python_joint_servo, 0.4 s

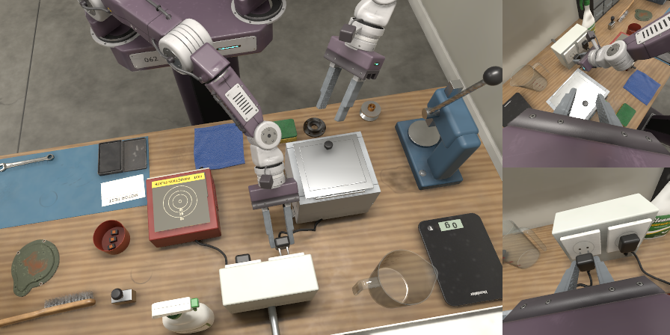R joints -40 83 47 100 -29 -75, 644 144 106, 77 2 -63, 3 -100 0, 35. L joints 38 18 115 47 50 46, 429 293 312, 43 -38 -82, -85 -48 -23, 46. Torso joints 804. Camera 898 77 1016, -45 2 -89, 15 99 -5
right.servo_j([-0.704, 1.454, 0.827, 1.747, -0.512, -1.305])
right.gripper.move(0.035)
left.servo_j([0.670, 0.307, 2.012, 0.817, 0.881, 0.795])
left.gripper.move(0.046)
torso.move(0.804)

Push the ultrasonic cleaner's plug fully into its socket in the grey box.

right.servo_j([-0.682, 1.568, 0.577, 1.945, -0.532, -1.553])
right.gripper.move(0.000)
left.servo_j([0.669, 0.310, 2.009, 0.816, 0.882, 0.797])
